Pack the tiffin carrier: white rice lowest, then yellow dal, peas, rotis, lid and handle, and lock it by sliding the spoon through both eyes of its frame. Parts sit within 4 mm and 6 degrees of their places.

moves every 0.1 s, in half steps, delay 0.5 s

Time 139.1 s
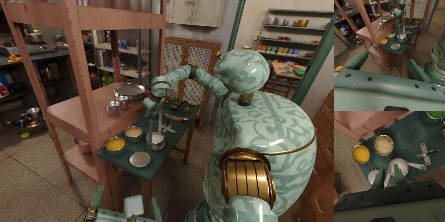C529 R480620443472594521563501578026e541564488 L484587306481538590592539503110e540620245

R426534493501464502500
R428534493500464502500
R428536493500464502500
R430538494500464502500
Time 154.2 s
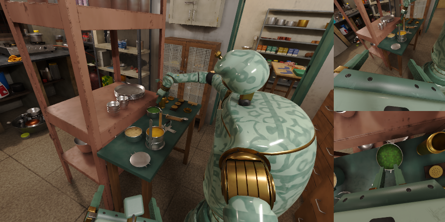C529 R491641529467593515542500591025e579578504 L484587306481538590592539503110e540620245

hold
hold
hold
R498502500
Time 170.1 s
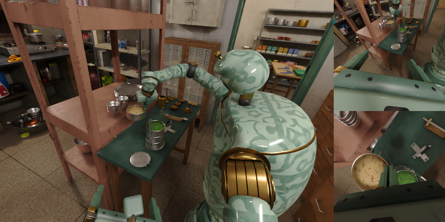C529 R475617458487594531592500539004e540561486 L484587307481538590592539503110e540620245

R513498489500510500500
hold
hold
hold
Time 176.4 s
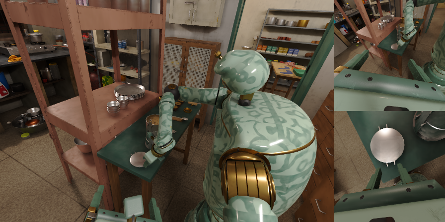C529 R487662396469591527566500575046e512583447 L484587306481538590592539503110e540620245

R500508502
hold
hold
R500498500500502500460
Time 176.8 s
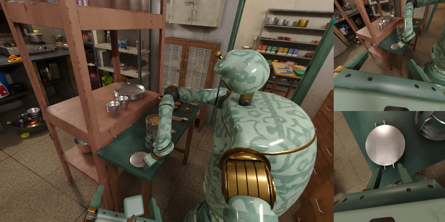C529 R487668398469591527566500575046e512585447 L484587306481538590592539503110e540620245

R500500500500502500460
R500500500500500500460
hold
hold
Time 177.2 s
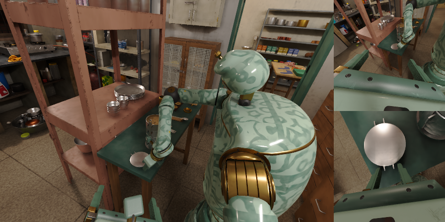C529 R487670398469591527566500575046e512587447 L484587306481538590592539503110e540620245

hold
R500478498500504500500
R499452498500510500500
R494426492500520500500
R488408489500528500500
R487398487500534500500
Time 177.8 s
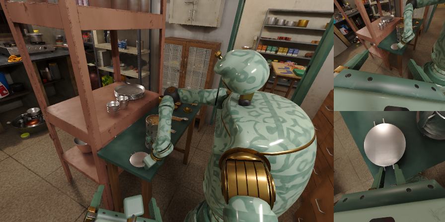C529 R486670398469591527566500575027e512587447 L484587306481538590592539503110e540620245

R486396489500536500500
R484396490500536500500
R483396492500536500500
R482398496500536500500
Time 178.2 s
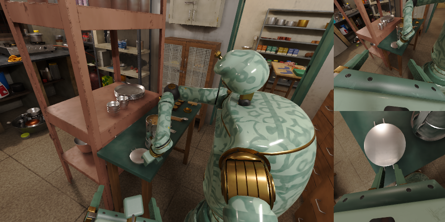C529 R486660397472591529572500569027e512581447 L484587306481538590592539503110e540620245

R479404503500536502500
R475416517501536502500
R471430536502536500500
R464444557500534500500
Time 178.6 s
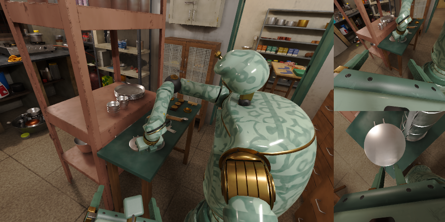C529 R482638395481592535588500548027e512568442 L484587306481538590592539503110e540620245

R458458572500534500500
R461472585500536500500
R468482593502536500500
R481490598501536502500
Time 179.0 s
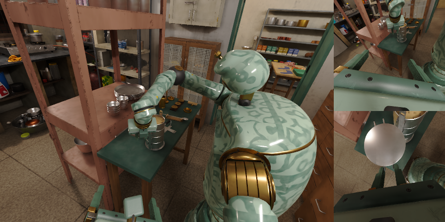C529 R478617396491591539598501522027e514556438 L484587306481538590592539503110e540620245

R497498598501534502500
R512506597502534500500
R521510591500534498500
R522510573500526500500
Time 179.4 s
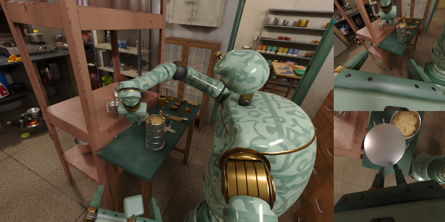C529 R469608410502592540600500495027e516551442 L484587306481538590592539503110e540620245

R517508549502518500500
R509502525
hold
R500498498500500500500
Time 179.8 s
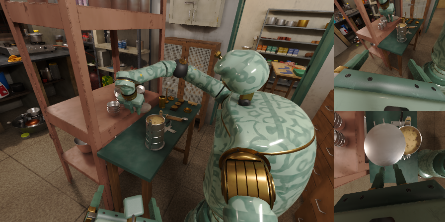C529 R467608432512592538595501468027e519552453 L484587306481538590592539503110e540620245

hold
R505500497
R518500484
R532502469
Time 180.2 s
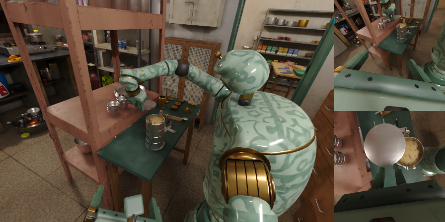C529 R471609444518591536589500455027e523553461 L484587307481538590592539503110e540620245

R543504459
R546508453
R543510457
R535512463
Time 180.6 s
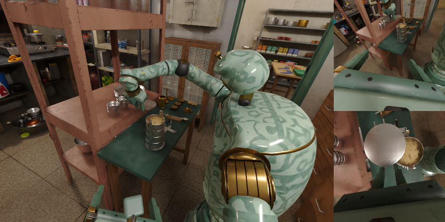C529 R471609443518592536589500455027e523553461 L484587306481538590592539503110e540620245

R522518478
R511526490
R505530497
R500530500
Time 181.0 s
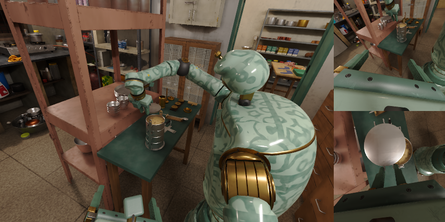C529 R479611435518591536589501455027e524553462 L484587306481538590592539503110e540620245

R500526500
R500526498
R500524500500500500500
R500520500
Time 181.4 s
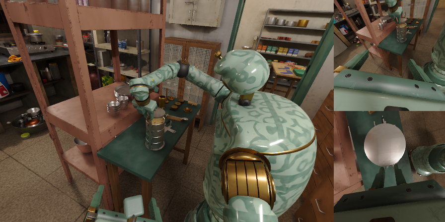C529 R484615430518591536589500455027e523555463 L484587306481538590592539503110e540620245

R500512498
hold
hold
hold
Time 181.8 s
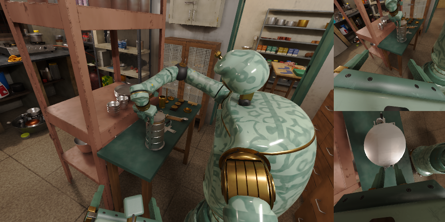C529 R484621430518591536589500455027e522560463 L484587307481538590592539503110e540620245

R500498500500500500515
hold
hold
hold
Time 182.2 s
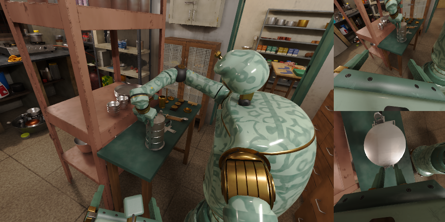C529 R484624430518591536589500454027e521562463 L484587307481538590592539503110e540620245

hold
hold
R502472499
R502442500
R503414503498502501500
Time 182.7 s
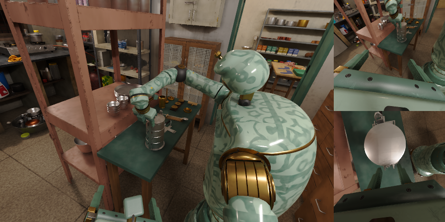C529 R484624430518591536589500455042e521562463 L484587306481538590592539503110e540620245

R506400508498504501509
R513398524498504501500
R522408544498504501500
R535434568498504500500
R545464587498504500500e563484564
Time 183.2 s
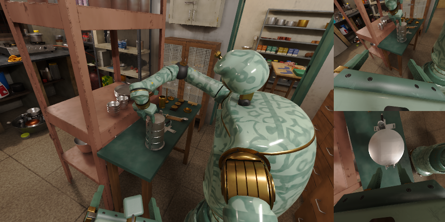C529 R484616430518591536589500454042e522557463 L484587306481538590592539503110e540620245

R549494596498504501500
R549516598500504502500
R547530595500504500500
R546542591
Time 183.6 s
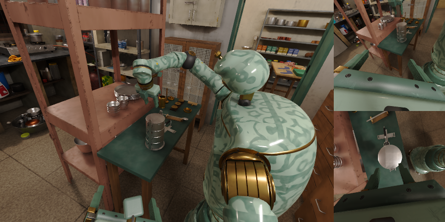C529 R488595437518593533588501452051e530544466 L484587306481538590592539503110e540620245

R544556584500504500500
R541568578498504500500
R534580566498504501500
R526590554
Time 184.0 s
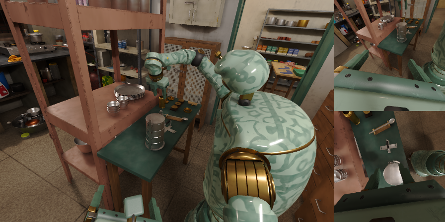C529 R498595457518593531586501449051e545543481 L484587307481538590592539503110e540620245

R521598540500504500500
R514604528498504501500
R506606516
R504602507500502502500
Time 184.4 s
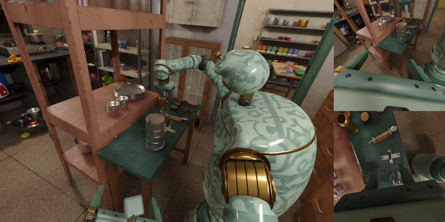C529 R507608475518594529585500447051e558552494 L484587306481538590592539503110e540620245

R501582502
R500556500
R500526498
R502506499
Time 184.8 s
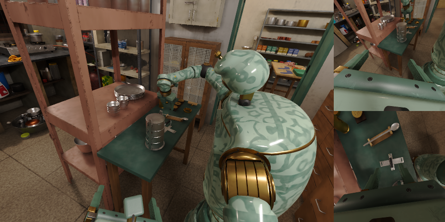C529 R511630483518594527583500445051e564565500 L484587306481538590592539503110e540620245

hold
R500500500498502500500
R500500500
R500498500500500500500
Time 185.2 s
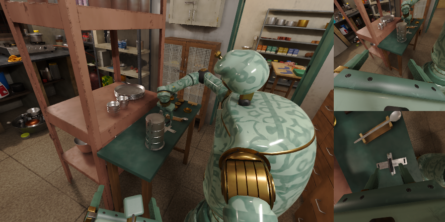C529 R511647484518594527583500444051e563574501 L484587306481538590592539503110e540620245

R502500500
R503516503
R505532505
R505536505
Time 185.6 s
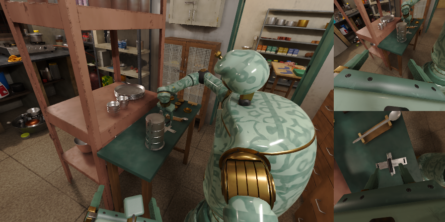C529 R511647483519595526582500443051e563575501 L484587306481538590592539503110e540620245

R505532505
R505526503
R503522503
R501518502
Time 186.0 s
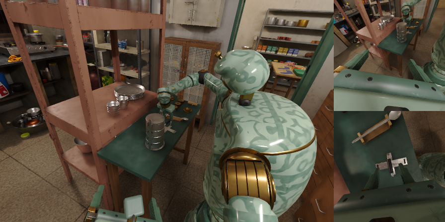C529 R512649484519595527582500443051e563576501 L484587306481538590592539503110e540620245

R501514502
R501508502
hold
R500500498500502500500
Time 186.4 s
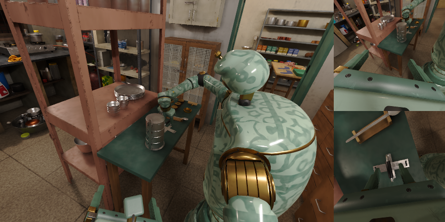C529 R513656485519595527582500443051e563579501 L484587306481538590592539503110e540620245

R500498498500502500460
R500498500500500500460
R502498500500500500464
hold
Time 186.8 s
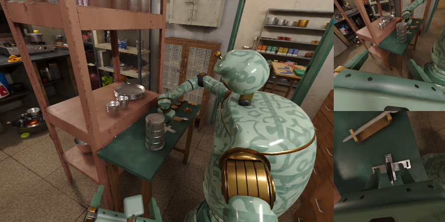C529 R513659485519595527582500443051e563581501 L484587306481538590592539503110e540620245

hold
hold
hold
hold
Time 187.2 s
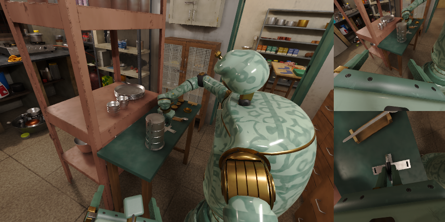C529 R513659485519595527582500443014e563581501 L484587306481538590592539503110e540620245

R500474500500494500500
R500446500500486500500e510468502
R500426500500476500500e519456505
R500414500500468500500
R500410500500464500500
R500410500500462500500
R499412498502462499500
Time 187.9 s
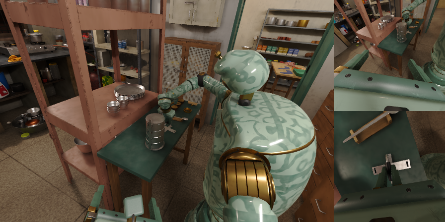C529 R513657485518595527583500444013e563580501 L484587307481538590592539503110e540620245

R497416495502464499500
R496420491500464500500
R495426486500462500500
R494432482500462500500
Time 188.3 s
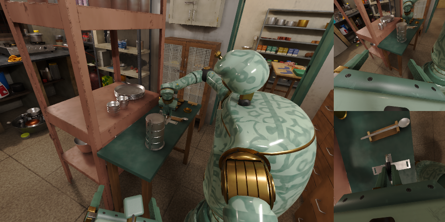C529 R513639485511595530593500464013e569571502 L484587306481538590592539503110e540620245

R491438475500462498500
R488444471500462500500
R487450466500464500500
R486456462500464500500e491470488
